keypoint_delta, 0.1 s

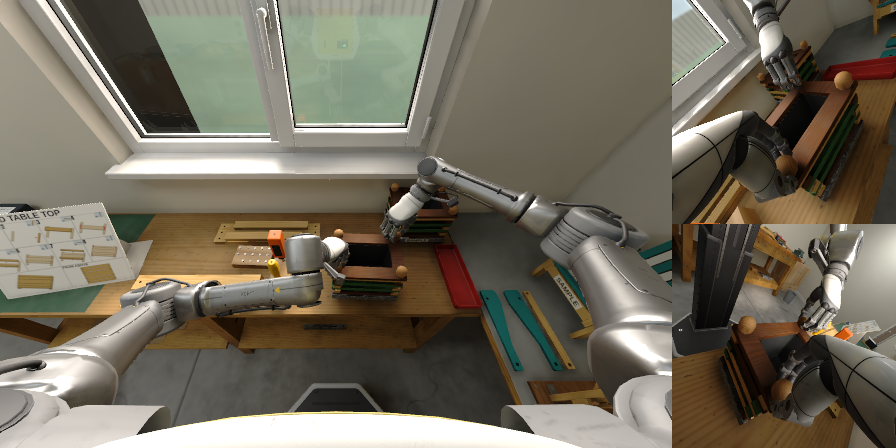R 207 598 472, 0 100 1, -86 0 -51, 26, tips 15 29 134, 25 71 135, 6 72 136, -11 71 132. L 3 597 345, 1 100 -1, -49 -1 -87, 27, tips 15 -29 134, 25 -71 136, 7 -73 135, -11 -71 131. Base. Head 0 49. Camera 787, 0 75 66, 100 0 0

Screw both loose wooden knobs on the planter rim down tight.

R499499502483500493516500500t500506498i500498499m500498499r500496500 L501500499509501512483501491t500495499i499503499m500501500r500504500 B500500500 E499500
